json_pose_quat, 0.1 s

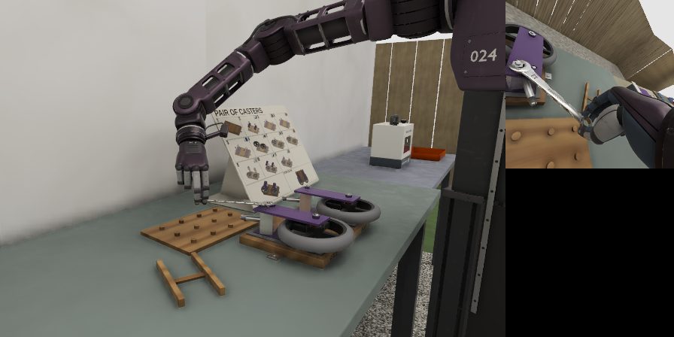R 371 -437 97, 2 3 -100, 47 88 3, 12, tips 13 26 104, 20 51 106, 5 51 105, -8 36 47, -18 36 43. Base. Camera 738 164 307, -63 -75 -21, -76 64 1
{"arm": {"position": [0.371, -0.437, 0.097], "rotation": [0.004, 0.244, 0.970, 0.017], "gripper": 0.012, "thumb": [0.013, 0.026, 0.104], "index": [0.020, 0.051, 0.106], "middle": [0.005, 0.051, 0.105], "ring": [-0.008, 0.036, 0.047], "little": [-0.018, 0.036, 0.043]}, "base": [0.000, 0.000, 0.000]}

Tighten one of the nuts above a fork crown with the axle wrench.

{"arm": {"position": [0.373, -0.435, 0.097], "rotation": [0.004, 0.237, 0.971, 0.017], "gripper": 0.000, "thumb": [0.014, 0.043, 0.098], "index": [0.019, 0.041, 0.102], "middle": [0.005, 0.043, 0.102], "ring": [-0.009, 0.035, 0.047]}}
